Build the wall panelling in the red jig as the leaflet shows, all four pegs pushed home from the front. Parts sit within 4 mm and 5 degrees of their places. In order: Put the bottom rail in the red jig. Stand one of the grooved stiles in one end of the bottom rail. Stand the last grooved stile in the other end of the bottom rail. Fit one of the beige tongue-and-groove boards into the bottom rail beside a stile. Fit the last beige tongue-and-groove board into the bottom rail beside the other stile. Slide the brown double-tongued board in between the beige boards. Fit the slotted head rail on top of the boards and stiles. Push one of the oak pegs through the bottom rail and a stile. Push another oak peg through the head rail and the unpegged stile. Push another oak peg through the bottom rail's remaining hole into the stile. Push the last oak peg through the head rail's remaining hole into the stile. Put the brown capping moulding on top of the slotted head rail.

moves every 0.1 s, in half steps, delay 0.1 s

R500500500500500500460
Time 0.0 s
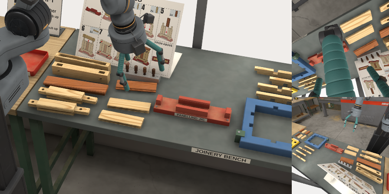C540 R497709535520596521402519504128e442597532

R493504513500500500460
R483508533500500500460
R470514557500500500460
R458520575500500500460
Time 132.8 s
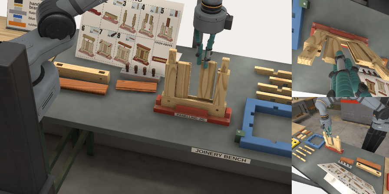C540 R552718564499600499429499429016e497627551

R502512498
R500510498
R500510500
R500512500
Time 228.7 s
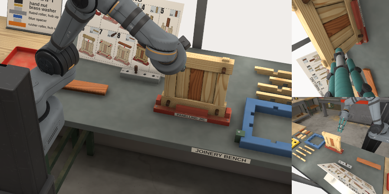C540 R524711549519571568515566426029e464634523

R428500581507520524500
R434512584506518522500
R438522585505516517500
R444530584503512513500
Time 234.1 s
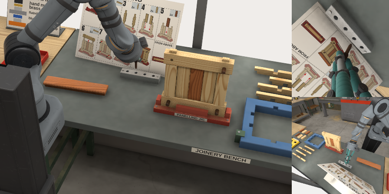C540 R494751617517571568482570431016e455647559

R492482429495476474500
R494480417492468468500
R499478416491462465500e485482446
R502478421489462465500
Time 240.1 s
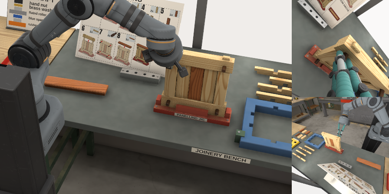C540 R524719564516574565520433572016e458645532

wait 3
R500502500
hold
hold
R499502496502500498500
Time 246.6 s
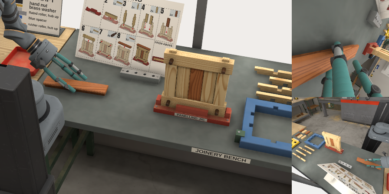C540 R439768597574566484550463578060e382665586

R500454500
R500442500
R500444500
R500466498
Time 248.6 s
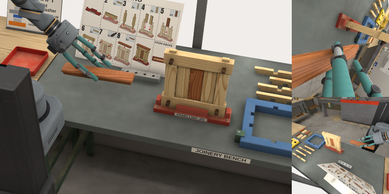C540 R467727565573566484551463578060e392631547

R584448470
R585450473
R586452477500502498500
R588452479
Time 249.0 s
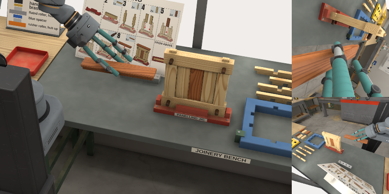C540 R487715557573566483552463577060e398628543

R589454484
R590456488
R591458492
R592460498
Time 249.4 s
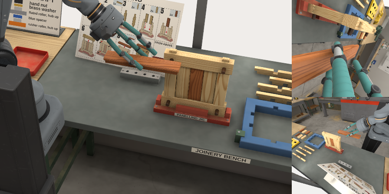C540 R505707554573567483552463577060e404628546

R595462503500500498500
R595466513
R593474523500500498500
R582486537
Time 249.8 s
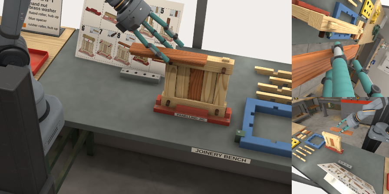C540 R525699555572567482553463576060e419630551

R570498547500500498500
R548504545
R526506534
R511502518
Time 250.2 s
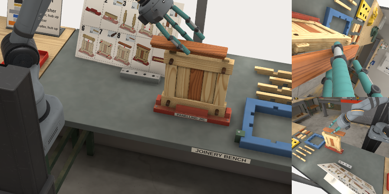C540 R541698564572567481554463576060e434634557

hold
hold
hold
R500500500
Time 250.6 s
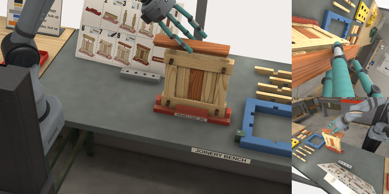C540 R542699566573566482553462576060e436634558

R506502499
R511502498e508508502
R511502496e508510502
R509502496
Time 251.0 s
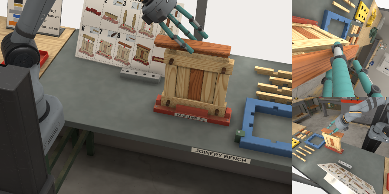C540 R544699566573566482553462576060e437636558

R509502498
R511502498
R511502498498500500500
R511502498
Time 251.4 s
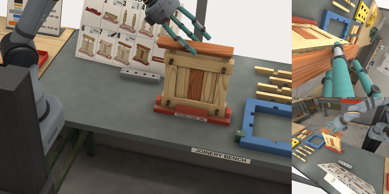C540 R546700566573566482553462576060e439636558

R511502498
R511504496
R511502496
R509502498
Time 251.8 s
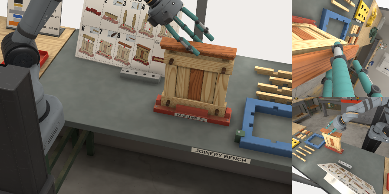C540 R549701565573566481553463576060e441637559

R506506499
R504508499
R502510498
R500512500
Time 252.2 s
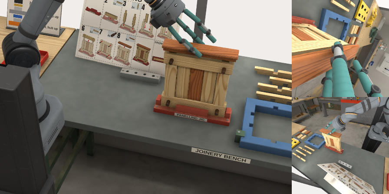C540 R550702565573566481553463576060e443638559

R500510500500500502500
R500510500
R502510500
R500510500
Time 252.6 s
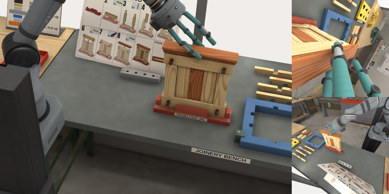C540 R550704565572567481554463576060e443639559

hold
R502500500
hold
hold
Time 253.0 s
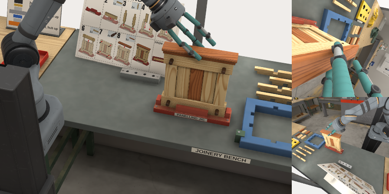C540 R550705565572567481554463576060e444639559

hold
hold
R500500500
R500500498500500500513
hold
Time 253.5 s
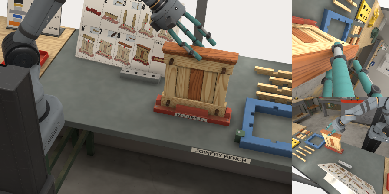C540 R550705565572567481554463576061e444639559

hold
hold
hold
hold
R498478500
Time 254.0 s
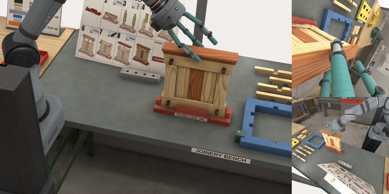C540 R550705565572567481554463576073e444639559

R494454499500500500537
R480434490
R463424480
R450424475
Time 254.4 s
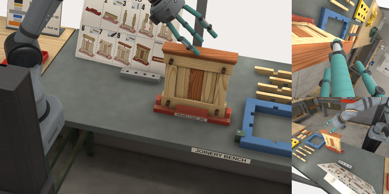C540 R547694563572567481553463576080e437633556

R448432475
R459450479
R475468485
R489486492
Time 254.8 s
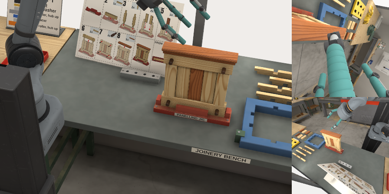C540 R537681559572566482553463576110e428629552

hold
R500500500
hold
hold
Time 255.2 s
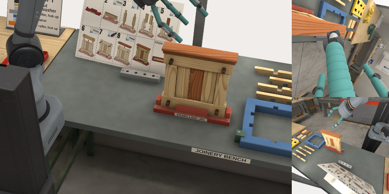C540 R537680558572567481554463576110e427629552

hold
hold
hold
hold
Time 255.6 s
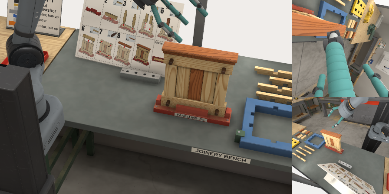C540 R536680558572567481554463576110e427629552

hold
hold
hold
hold
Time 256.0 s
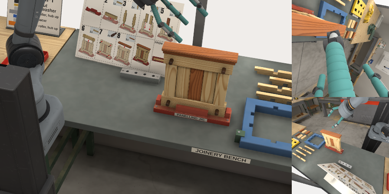C540 R536680558572567481554463576110e427629552

done
